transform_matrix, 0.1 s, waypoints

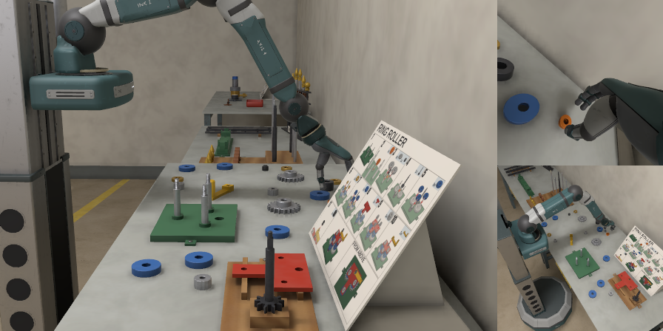R 702 1 61, 0 0 -100, 100 -3 0, 44, tips 15 18 124, 24 77 125, 6 76 125. Base. Camera 497 -1360 437, -2 97 -23, 100 2 1
matrix: 0.026 1.000 -0.002 0.702 1.000 -0.026 0.003 0.001 0.003 -0.002 -1.000 0.061; gripper: 0.044; thumb: 0.015 0.018 0.124; index: 0.024 0.077 0.125; middle: 0.006 0.076 0.125
base: 0.000 0.000 0.000

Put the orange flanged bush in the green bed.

matrix: 0.025 1.000 -0.002 0.702 1.000 -0.025 0.004 0.001 0.004 -0.002 -1.000 0.027; gripper: 0.043; thumb: 0.016 0.017 0.124; index: 0.024 0.076 0.125
